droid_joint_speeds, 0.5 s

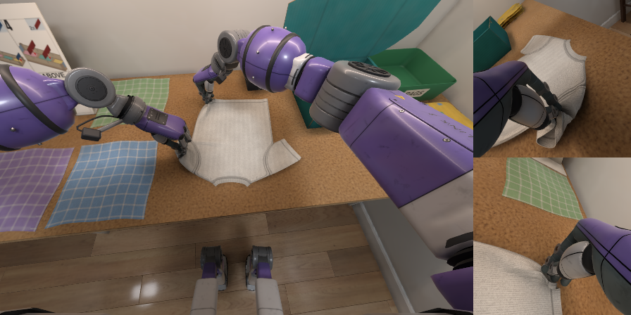R joints 104 4 -81 50 86 -51 -24, 629 103 32, 0 0 -100, 43 90 0, 0, tips 14 53 122, 23 51 126, 4 47 126, -12 47 122. L joints 100 67 -85 115 105 -55 -52, 410 168 46, 0 0 -100, 0 100 0, 0, tips 17 -52 120, 23 -59 127, 3 -46 121, -12 -48 122. Torso joints 364. Base. Head 0 62. Camera 170 0 443, 47 0 -88, 0 -100 0

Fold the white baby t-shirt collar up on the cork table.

[0.00, 0.02, 0.00, 0.03, 0.00, -0.01, 0.01, 1.00, 0.000, 0.000, 0.000, 0.000, 0.000, 0.000, 0.000, 0.000, 0.000, 0.000, 0.000, 0.000, 0.01, -0.01, 0.01, 0.02, -0.01, -0.01, 0.04, 1.00, 0.000, 0.000, 0.000, 0.000, 0.000, 0.000, 0.000, 0.000, 0.000, 0.000, 0.000, 0.000, 0.000, 0.000, 0.000, 0.000, 0.00, 0.00]
